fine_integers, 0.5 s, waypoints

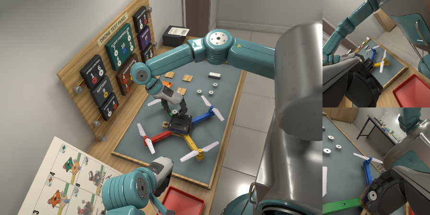R 522 -110 101, 0 0 -100, -99 -17 0, 30, tips 15 24 124, 23 69 125, 6 69 125. L 396 195 183, 0 0 -100, -8 100 0, 0, tips 21 -44 80, 17 -47 124, 6 -43 74. Base. Camera 234 378 778, 38 -54 -75, -88 -47 -11
52175,-11032,10118,-24039,20223,-20,2961,1465,2436,12398,2342,6896,12476,589,6899,12515,39617,19470,18264,-1330,31341,-36,0,2128,-4393,8044,1736,-4674,12417,589,-4327,7417,0,0,0

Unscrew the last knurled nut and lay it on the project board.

52154,-11243,10172,-9576,29957,-122,2976,1481,2407,12402,2339,6905,12473,586,6907,12512,39615,19456,18208,-1313,31350,-135,0,2191,-4359,7983,1671,-4797,12494,587,-4327,7407,-1,-11,-3
